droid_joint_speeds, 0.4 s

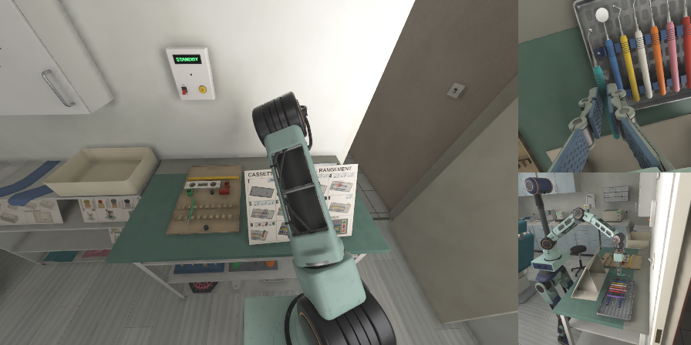R joints -18 52 -33 76 30 61 -19, 629 -11 93, -1 1 -100, 0 -100 -1, 10. Torso joints 421. Base. Camera 2 132 682, 72 -3 -69, -4 -100 0

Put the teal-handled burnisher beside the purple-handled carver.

[0.49, 0.19, -0.03, -0.36, 0.05, 0.17, -0.37, 0.95, 0.000, 0.000, 0.000, 0.000]
